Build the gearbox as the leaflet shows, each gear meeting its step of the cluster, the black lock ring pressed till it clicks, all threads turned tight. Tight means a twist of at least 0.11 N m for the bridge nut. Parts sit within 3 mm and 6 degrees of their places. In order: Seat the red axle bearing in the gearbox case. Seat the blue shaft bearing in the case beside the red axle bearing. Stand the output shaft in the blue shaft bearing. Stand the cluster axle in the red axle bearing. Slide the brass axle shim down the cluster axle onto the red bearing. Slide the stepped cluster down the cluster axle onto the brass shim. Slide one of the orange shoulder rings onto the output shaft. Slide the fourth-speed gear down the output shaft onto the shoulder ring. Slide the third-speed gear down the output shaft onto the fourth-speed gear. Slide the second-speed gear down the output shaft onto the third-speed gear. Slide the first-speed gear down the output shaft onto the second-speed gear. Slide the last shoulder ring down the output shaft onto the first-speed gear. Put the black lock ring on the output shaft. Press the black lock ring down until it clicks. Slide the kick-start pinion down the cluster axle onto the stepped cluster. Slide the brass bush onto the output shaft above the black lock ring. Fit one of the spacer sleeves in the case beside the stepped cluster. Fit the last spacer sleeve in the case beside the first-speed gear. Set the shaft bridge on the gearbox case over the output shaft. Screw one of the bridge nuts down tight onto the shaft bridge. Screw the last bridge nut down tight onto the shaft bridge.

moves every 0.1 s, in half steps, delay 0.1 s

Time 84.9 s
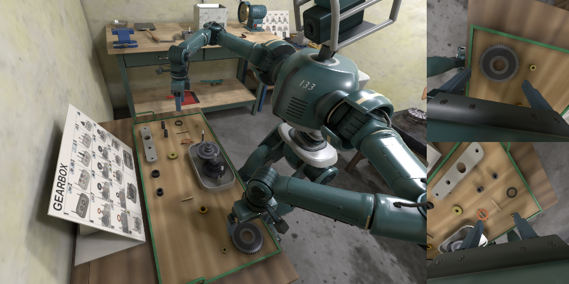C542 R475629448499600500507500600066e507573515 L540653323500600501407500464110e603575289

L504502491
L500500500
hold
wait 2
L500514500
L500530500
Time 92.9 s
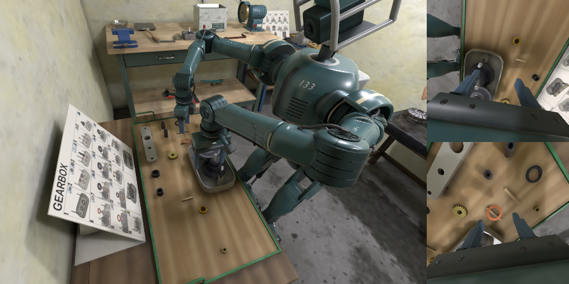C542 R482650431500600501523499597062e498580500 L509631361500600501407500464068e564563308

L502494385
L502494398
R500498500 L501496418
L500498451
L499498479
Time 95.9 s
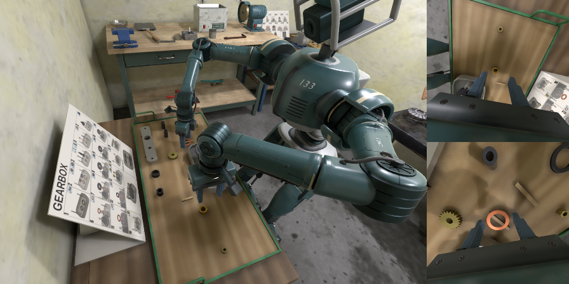C542 R482664428499600501524500597062e497585496 L509629334500600501407500464047e575566300

R500500500500500500460
R500500500500500500460
R500500500500500500460
R500500500500500500490
R500500500500500500490
R500500500500500500490
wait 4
R500478500
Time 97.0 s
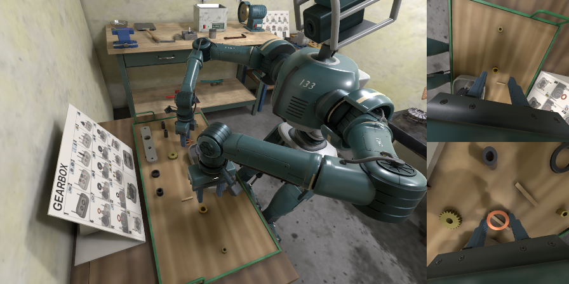C542 R482664428499600501524500597047e497585496 L509629334500600501407500464047e575566300

R501452498
R504424496500506500500 L500500500
R510408489500512500500
R521404477500522500500
R534410463501536498500e497456479
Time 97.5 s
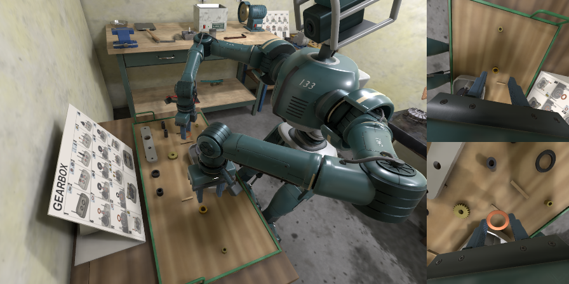C542 R483650427499600500528500596047e497579498 L509629334500600501407500464047e575566300

R547424450501550498500e495454462
R555438438500560500500
R561456432500566500500
R562472430500568500500
R559490436498566499500
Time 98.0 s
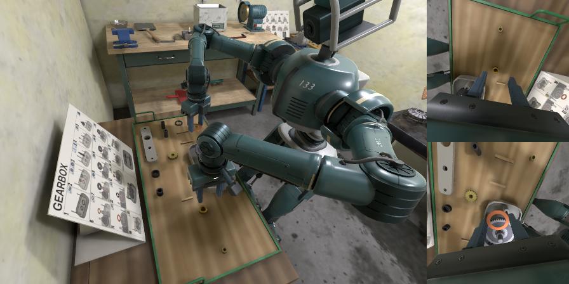C542 R495631413499600500568500573047e496568487 L509629334500600501407500464047e575566300

R554504442498560499500
R537522458498542499500
R518534478500522500500
R508526493500510500500
hold
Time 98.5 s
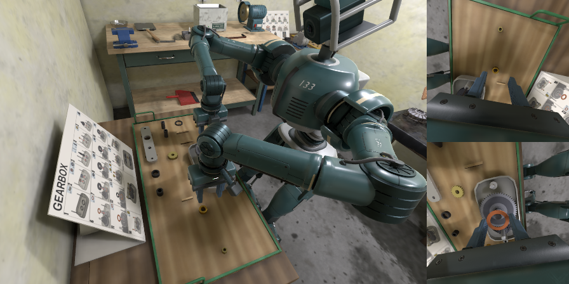C542 R507633400499600500593501537047e495568472 L509629334500600501407500464047e575566300

hold
hold
R497514501
R497528501
R500542500e497512496
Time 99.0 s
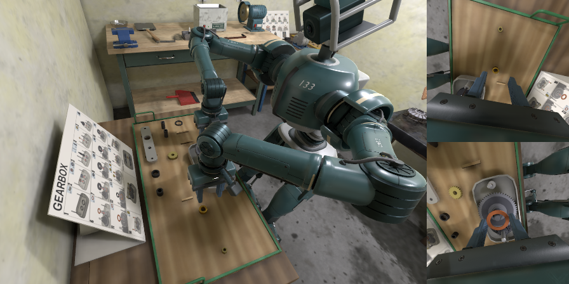C542 R507635400499600500593501536047e495568472 L509629334500600501407500464047e575566300

R500544500
R500534500
R500522500
R500510500
hold
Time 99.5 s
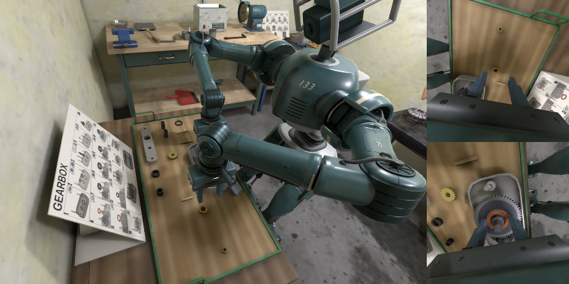C542 R507645400499600501593501536047e494572471 L509629334500600501407500464047e576566300

R500500500
hold
R500500500501500498510
hold
hold
hold
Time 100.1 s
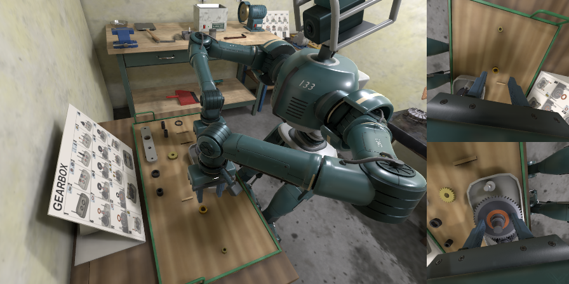C542 R507645400499600501593500536057e494572471 L509629334500600501407500464047e576566300

R500496500
R499480502
R496460507499500502500
R485442526
R471440548
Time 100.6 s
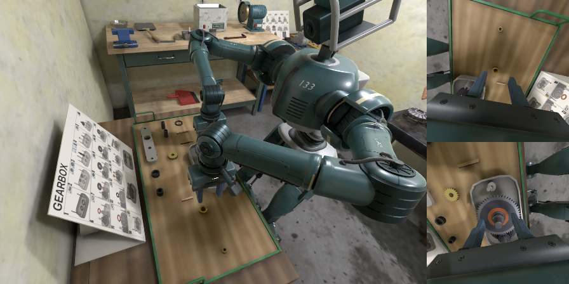C542 R506640402499600500593501536057e494570472 L509629334500600501407500464047e576566300

R459460569
R453490581
R448514586501500498500
R449526584e519516583
R451532585
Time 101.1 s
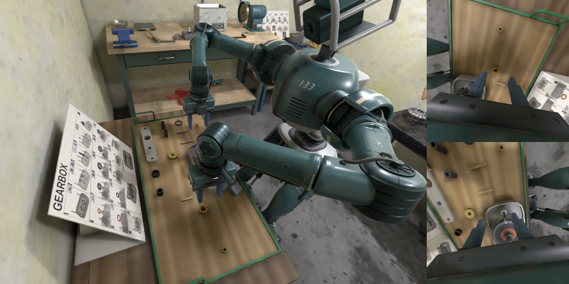C542 R495635421500600500593500536057e497569492 L509629334500600501407500464047e576566300

R451530585
R451530585
R449530584
R449532584
R450534582e530512548
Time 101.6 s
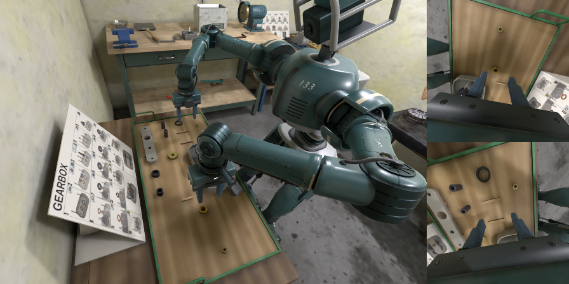C542 R481644446500600500593500536057e505576514 L509629334500600501407500464047e576566300

R450536582
R455538576
R467540557
R480536535
R490520515
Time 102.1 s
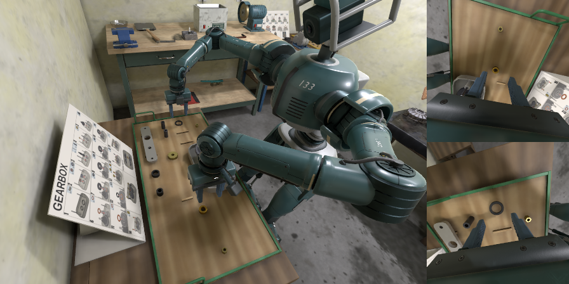C542 R471654463500600500593500536057e511580522 L509629334500600501407500464047e576566300

hold
R500500500
hold
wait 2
R500514500
R500530500
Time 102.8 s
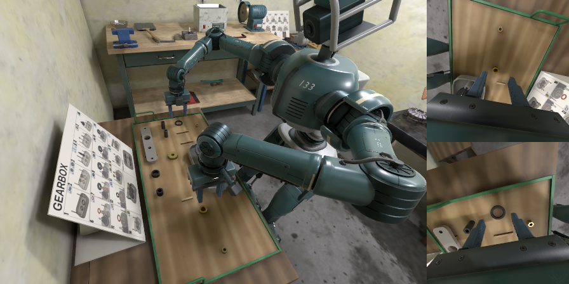C542 R470655463500600500593500536057e511580522 L509629334500600501407500464047e576566300

R500538500
R501538498
R499532497
R500524500
R500512500
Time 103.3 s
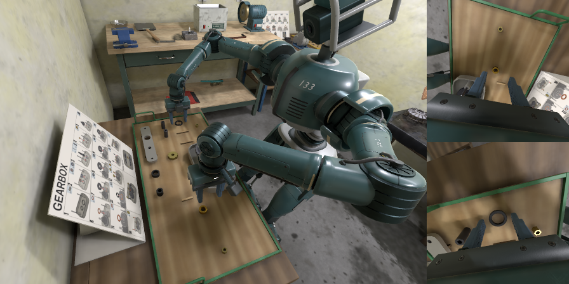C542 R470664463500600501593500536057e509583521 L509629334500600501407500464047e576566300

hold
R500502500
R500500500500500500460
R500500500500500500460
R500500500500500500460
R500500500500500500460
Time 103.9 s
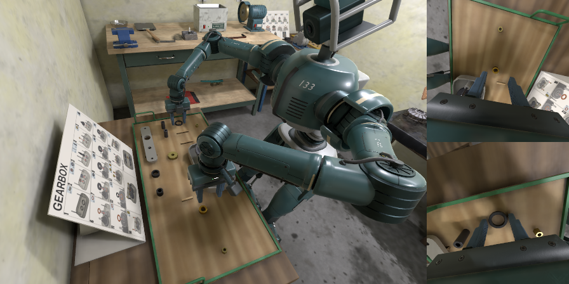C542 R470665463500600501593500536039e509584520 L509629334500600501407500464047e576566300

R500500500500500500460
hold
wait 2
R501476498
R504450493
R513426478
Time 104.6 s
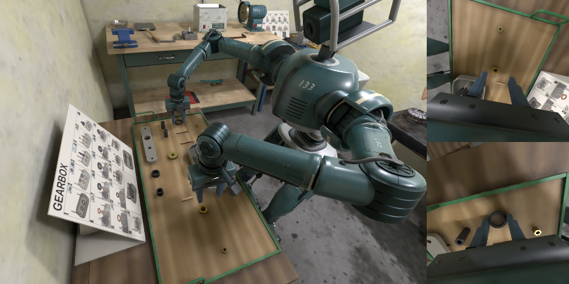C542 R470662463500600500593500536039e509583521 L509629334500600501407500464047e576566300

R524416461e496466491
R534420441
R541434427
R549450415
R554462411
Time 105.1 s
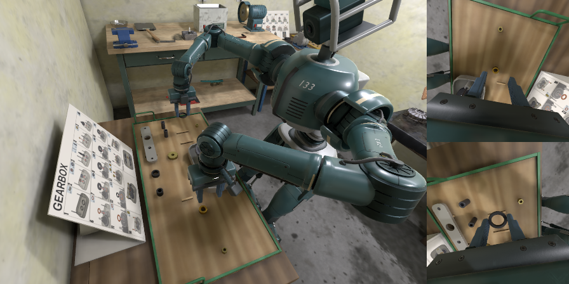C542 R479642449500600501593500536039e508576517 L509629334500600501407500464047e576566300

R554468411
R555468407e469472428
R554468411e472472426
R555468409e476472419
R553472408
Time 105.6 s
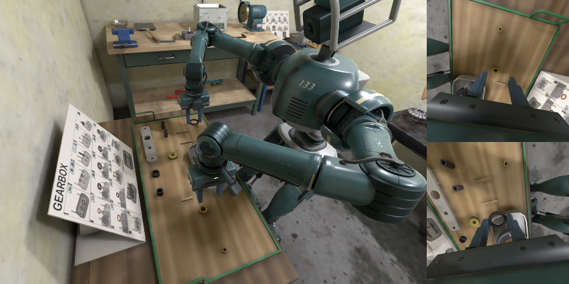C542 R493633425499600501593500536039e499569500 L509629334500600501407500464047e575566300

R553476408
R552486414
R545498424
R530518448
R517532470
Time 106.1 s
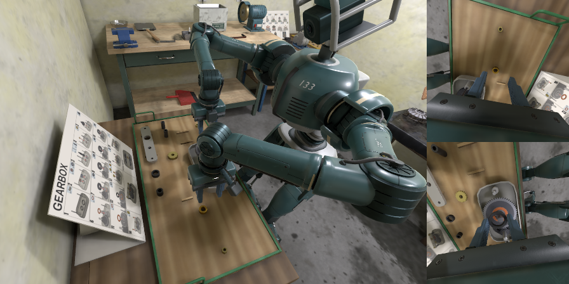C542 R506631402499600501593500536039e495566474 L509629334500600501407500464047e576566300

R508526488
hold
hold
hold
R497514501
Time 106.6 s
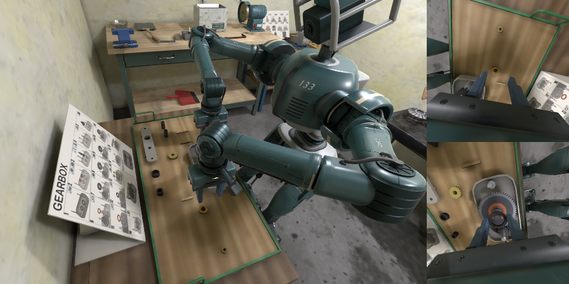C542 R507634400499600500593500536039e495567472 L509629334500600501407500464047e576566300

R497528501
R500532500
R501526498
R500520500
R500514500e500502496
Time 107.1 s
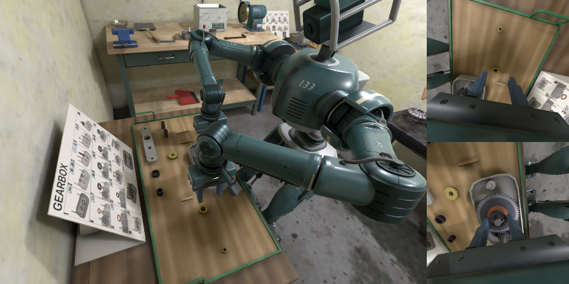C542 R507641400499600501593500536039e494571471 L509629334500600501407500464047e576566300

R500508500e501496498
hold
hold
hold
R500506500
R500512500499500502510
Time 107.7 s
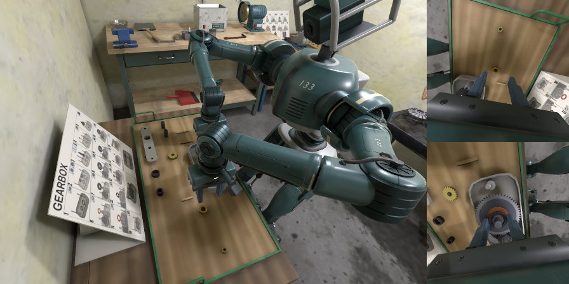C542 R507642400499600500593500536039e494570471 L509629334500600501407500464047e576566300

R500510500500500500506
R500504500500500500500
hold
R500498500
R500492500
R500486500
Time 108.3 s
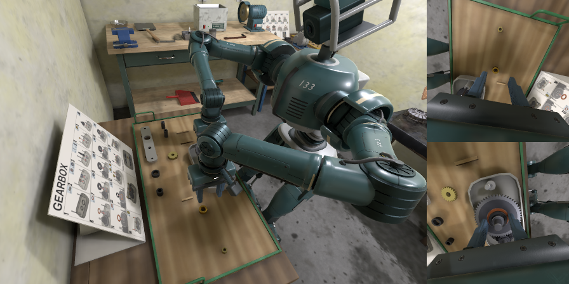C542 R507644400499600500593501536045e494571471 L509629334500600501407500464047e576566300

R500488500
hold
hold
R499500502500500500484
hold
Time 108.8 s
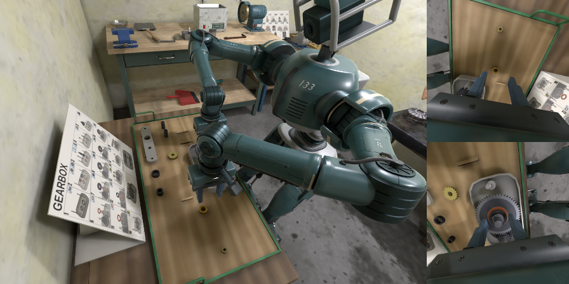C542 R507641400499600500593501536045e494570471 L509629334500600501407500464047e576566300

R500500500
hold
hold
hold
R500502500
R500506500
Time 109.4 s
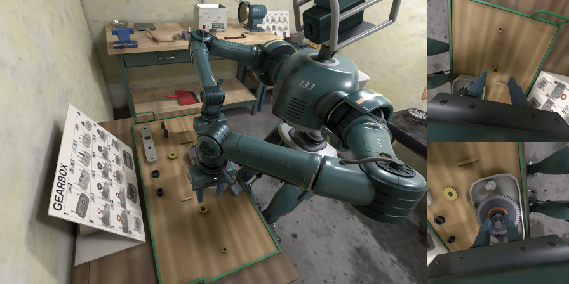C542 R506641400499600500593501536029e494570471 L509629334500600501407500464047e576566300

R500510500
R500510500
R500510500
R500512500
R500516500
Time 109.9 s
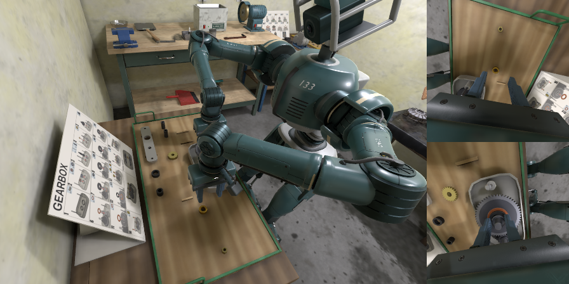C542 R506643400499600500593501536029e494571471 L509629334500600501407500464047e576566300

R500520500
R500522500
hold
hold
R500490500
R497460501
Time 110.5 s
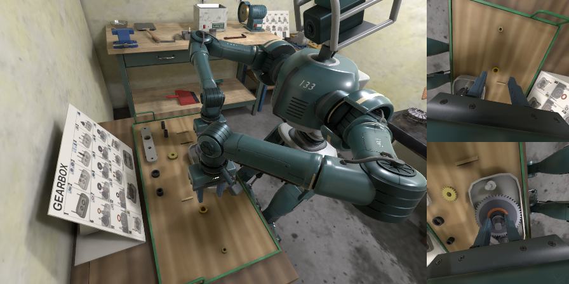C542 R507643400499600500593501536029e494571471 L509629334500600501407500464047e576566300

R479432503
R459430506500500500528
R432474511500500500500
R415526513
R407556516
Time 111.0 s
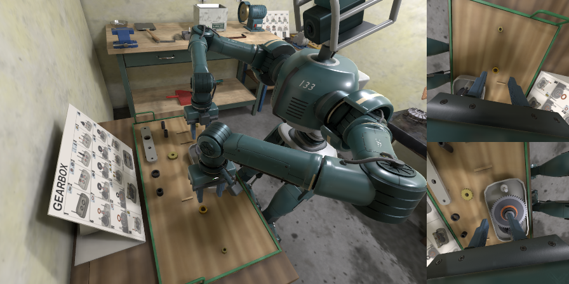C542 R496633402499600500593501536046e495567475 L509629334500600501407500464047e576566300

R408558514e495530502
R411560513
R416562512
R439558510
R464548504
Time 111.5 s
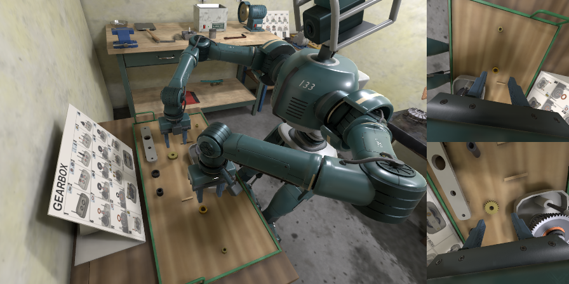C542 R473648406500600501593500536057e493576475 L509629334500600501407500464047e576566300

R486528502
R496510500
hold
hold
R500516500
R500532500
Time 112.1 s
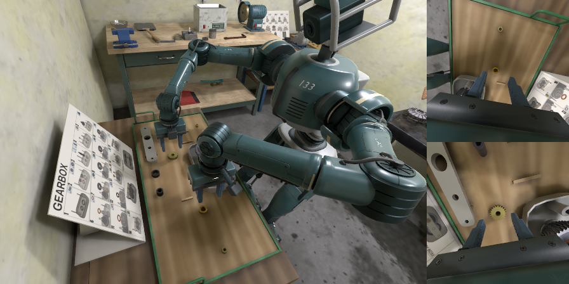C542 R470653406499600501593501536057e493580474 L509629334500600501407500464047e576566300

R500542500
R501538498
R501534498
R500526500
R500516500
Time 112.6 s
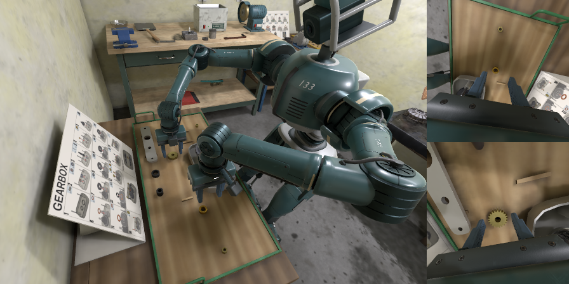C542 R470662406499600501593501536057e493585473 L509629334500600501407500464047e576566300

hold
R500500500
R500498500500500500460
R500498500500500500460
R500500500500500500460
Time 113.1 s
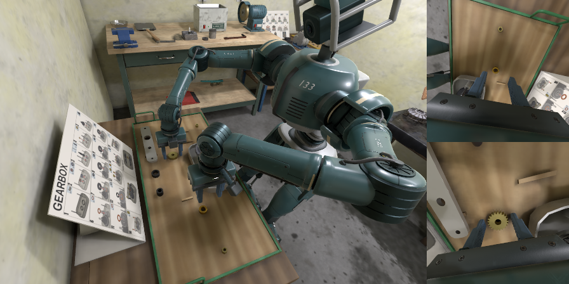C542 R470664406499600501593501536051e493586472 L509629334500600501407500464047e576566300

R500500500500500500460
R500500500500500500490
R500500500500500500490
R500500500500500500490
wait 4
R500478500
R504454497
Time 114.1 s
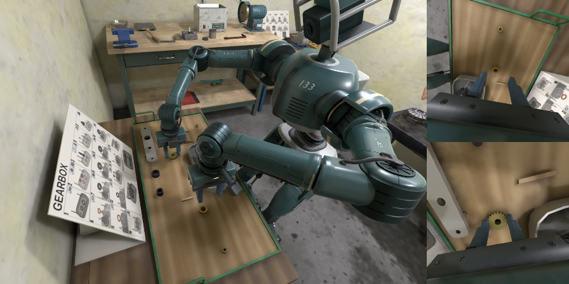C542 R470664406499600501593501536038e493586472 L509629334500600501407500464047e576566300

R515426492
R530410486
R546410476
R563422469e504452482
R575440462
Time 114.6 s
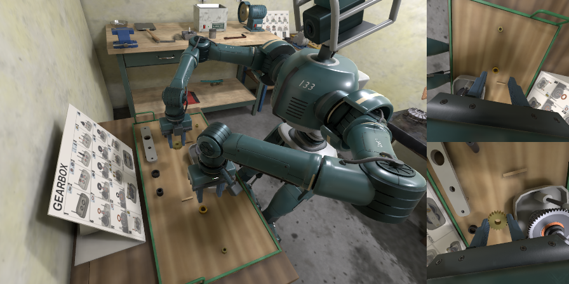C542 R477644402499600500593501536038e493577474 L509629334500600501407500464047e576566300

R583456459
R592468454
R592472454
R589478455
R586486458
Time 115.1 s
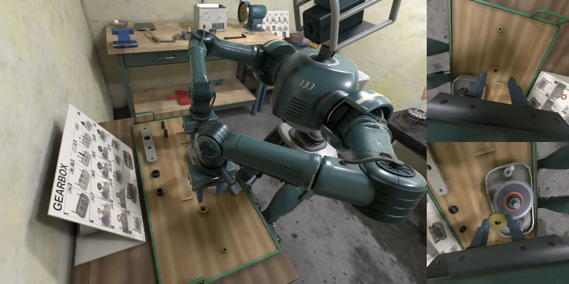C542 R503633389499600500593501536038e496568462 L509629334500600501407500464047e575566300

R565502468
R542512479
R521510490
hold
hold
